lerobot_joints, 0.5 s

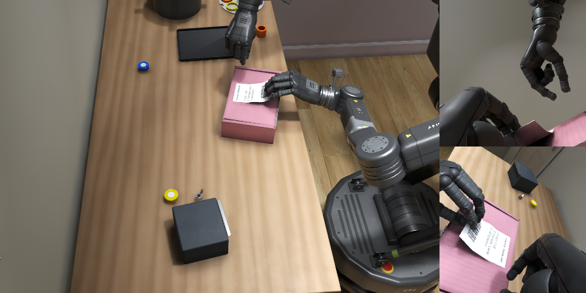R joints 83 42 -72 73 102 -67 -40, 586 -197 930, 0 1 -100, 41 91 1, 5, tips 15 32 124, 16 61 125, 6 43 74, -10 40 66, -21 39 60. L joints 71 9 -110 98 -37 -89 113, 521 -96 899, 85 -22 -47, -47 4 -88, 0, tips 15 -45 123, 21 -56 125, 4 -58 124, -12 -54 121, -28 -56 109. Torso joints 258. Base. Camera 739 854 1836, -5 -62 -78, -100 7 0
{"right_j1.pos": 82.6, "right_j2.pos": 41.9, "right_j3.pos": -71.9, "right_j4.pos": 73.2, "right_j5.pos": 101.7, "right_j6.pos": -67.4, "right_j7.pos": -39.5, "right_grip.pos": 5, "right_thumb_x.pos": 15.2, "right_thumb_y.pos": 32.4, "right_thumb_z.pos": 124.4, "right_index_x.pos": 15.5, "right_index_y.pos": 60.7, "right_index_z.pos": 125.0, "right_middle_x.pos": 6.4, "right_middle_y.pos": 43.5, "right_middle_z.pos": 74.3, "right_ring_x.pos": -9.7, "right_ring_y.pos": 40.4, "right_ring_z.pos": 66.1, "right_little_x.pos": -21.4, "right_little_y.pos": 39.1, "right_little_z.pos": 59.9, "left_j1.pos": 71.0, "left_j2.pos": 8.5, "left_j3.pos": -109.8, "left_j4.pos": 97.8, "left_j5.pos": -36.8, "left_j6.pos": -88.8, "left_j7.pos": 112.6, "left_grip.pos": 0, "left_thumb_x.pos": 15.4, "left_thumb_y.pos": -44.5, "left_thumb_z.pos": 123.1, "left_index_x.pos": 20.8, "left_index_y.pos": -55.7, "left_index_z.pos": 124.9, "left_middle_x.pos": 4.0, "left_middle_y.pos": -57.7, "left_middle_z.pos": 124.0, "left_ring_x.pos": -11.8, "left_ring_y.pos": -54.4, "left_ring_z.pos": 121.1, "left_little_x.pos": -27.9, "left_little_y.pos": -55.9, "left_little_z.pos": 109.2, "t1.pos": 258.3, "forward.pos": 0.0, "left.pos": 0.0, "turn_left.pos": 0.0}

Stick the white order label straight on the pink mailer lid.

{"right_j1.pos": 81.7, "right_j2.pos": 32.0, "right_j3.pos": -75.2, "right_j4.pos": 69.4, "right_j5.pos": 97.4, "right_j6.pos": -61.9, "right_j7.pos": -34.3, "right_grip.pos": 4, "right_thumb_x.pos": 15.4, "right_thumb_y.pos": 32.4, "right_thumb_z.pos": 124.4, "right_index_x.pos": 15.2, "right_index_y.pos": 61.3, "right_index_z.pos": 125.1, "right_middle_x.pos": 6.3, "right_middle_y.pos": 43.3, "right_middle_z.pos": 74.2, "right_ring_x.pos": -9.6, "right_ring_y.pos": 40.3, "right_ring_z.pos": 65.7, "right_little_x.pos": -20.9, "right_little_y.pos": 39.0, "right_little_z.pos": 59.5, "left_j1.pos": 71.0, "left_j2.pos": 8.4, "left_j3.pos": -109.8, "left_j4.pos": 97.8, "left_j5.pos": -36.8, "left_j6.pos": -88.9, "left_j7.pos": 112.5, "left_grip.pos": 0, "left_thumb_x.pos": 15.4, "left_thumb_y.pos": -49.1, "left_thumb_z.pos": 121.3, "left_index_x.pos": 20.4, "left_index_y.pos": -50.1, "left_index_z.pos": 122.9, "left_middle_x.pos": 4.1, "left_middle_y.pos": -55.4, "left_middle_z.pos": 123.0, "left_ring_x.pos": -11.8, "left_ring_y.pos": -54.5, "left_ring_z.pos": 121.0, "left_little_x.pos": -28.0, "left_little_y.pos": -55.9, "left_little_z.pos": 109.2, "t1.pos": 258.4, "forward.pos": 0.1, "left.pos": 0.0, "turn_left.pos": 0.0}
